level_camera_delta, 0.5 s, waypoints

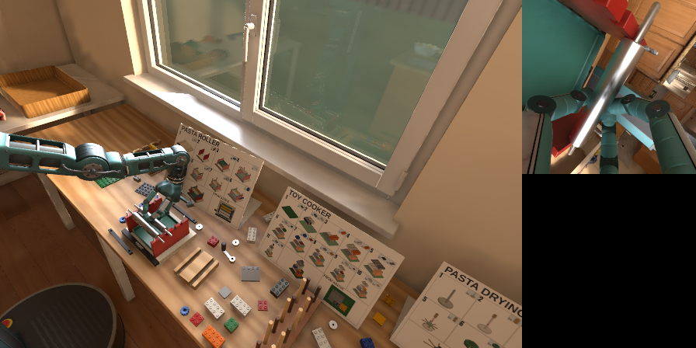R -317 801 662, -50 53 -69, -35 -85 -39, 12, tips 0 -30 153, 6 3 145, -5 3 150. Base. Camera 918, 6 64 76, 99 -10 0

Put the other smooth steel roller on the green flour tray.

R500507500500500500505t500533483i482486484m531482471 B500500500
